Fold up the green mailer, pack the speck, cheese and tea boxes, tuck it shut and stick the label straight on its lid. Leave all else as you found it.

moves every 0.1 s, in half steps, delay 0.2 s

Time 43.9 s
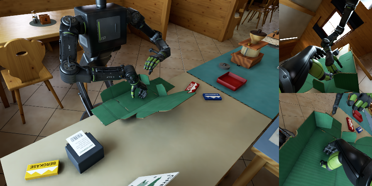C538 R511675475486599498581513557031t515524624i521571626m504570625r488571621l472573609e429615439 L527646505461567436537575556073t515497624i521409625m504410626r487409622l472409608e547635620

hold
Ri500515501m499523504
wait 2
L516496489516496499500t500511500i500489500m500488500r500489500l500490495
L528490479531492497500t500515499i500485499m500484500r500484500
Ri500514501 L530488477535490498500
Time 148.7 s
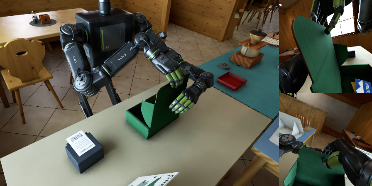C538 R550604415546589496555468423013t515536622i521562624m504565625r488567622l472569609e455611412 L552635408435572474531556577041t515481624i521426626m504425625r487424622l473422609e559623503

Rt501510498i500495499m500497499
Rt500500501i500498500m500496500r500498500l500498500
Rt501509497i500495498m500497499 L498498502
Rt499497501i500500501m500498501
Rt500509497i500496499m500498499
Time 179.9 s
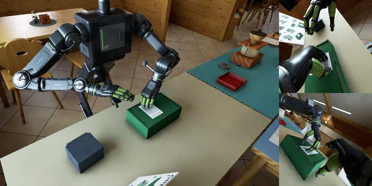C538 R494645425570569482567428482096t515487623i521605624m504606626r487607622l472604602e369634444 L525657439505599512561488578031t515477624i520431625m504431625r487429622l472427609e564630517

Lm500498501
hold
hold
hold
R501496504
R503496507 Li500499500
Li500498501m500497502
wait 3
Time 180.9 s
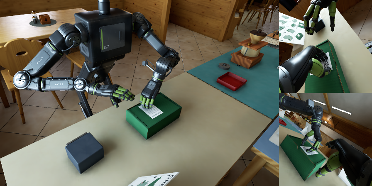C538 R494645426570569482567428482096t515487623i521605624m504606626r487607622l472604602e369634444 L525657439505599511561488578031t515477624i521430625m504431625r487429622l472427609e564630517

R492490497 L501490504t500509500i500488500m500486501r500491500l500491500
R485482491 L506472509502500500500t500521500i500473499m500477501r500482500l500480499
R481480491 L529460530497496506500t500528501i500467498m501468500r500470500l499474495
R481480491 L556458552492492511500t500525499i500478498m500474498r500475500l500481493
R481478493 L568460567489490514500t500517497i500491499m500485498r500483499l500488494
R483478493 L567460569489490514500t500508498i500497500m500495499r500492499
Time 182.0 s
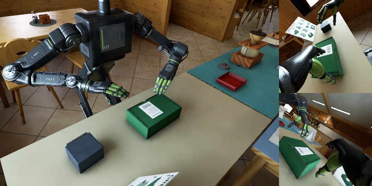C538 R487637421570569482567428483096t515487623i521605624m504606626r487607622l472604602e362622442 L545641459491600500554505584096t515512623i521396625m504393625r487393622l472397603e575626544

R483480491 L560464561492492513500
R489488496 L538478537
R496496499 L514492513500498502500
hold
L498500498500500500500
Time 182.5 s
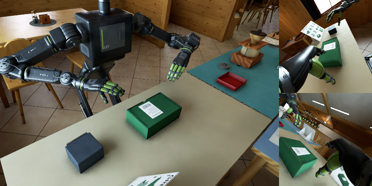C538 R482633419570569482567428483096t515487623i521605624m504606626r487607622l472604602e358615442 L561632474480598490546518587096t515512623i521396625m504393625r487393622l472397603e576621565

hold
hold
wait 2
R498498500
hold
hold
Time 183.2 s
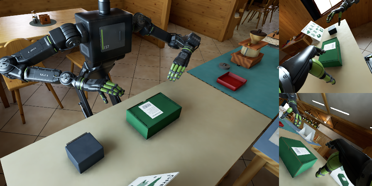C538 R482633419570569482567428483096t515487623i521605624m504606626r487607622l472604602e358615442 L561632474480598490546518587096t515512623i521396625m504393625r487393622l472397603e576621565

hold
hold
hold
hold
hold
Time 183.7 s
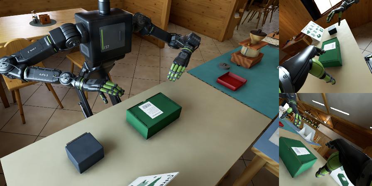C538 R482633419570569482567428483096t515487623i521605624m504606626r487607622l472604602e358615442 L561632474480598491546518587096t515512623i521396625m504393625r487393622l472397603e576621565

hold
hold
hold
hold
hold
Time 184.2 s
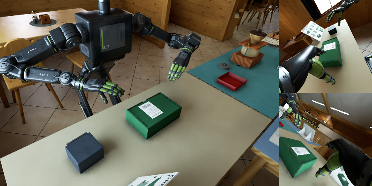C538 R482633419570569482567428483096t515487623i521605624m504606626r487607622l472604602e358615442 L561632474480598491546518587096t515512623i521396625m504393625r487393622l472397603e576621565

done
